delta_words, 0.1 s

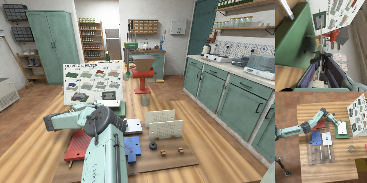R -230 411 669, 65 11 75, 2 -99 13, 2. Base. Camera 1368, 0 43 90, 100 0 0

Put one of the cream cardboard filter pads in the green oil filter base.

R down 6 tipleft 1 close 2 B500500500
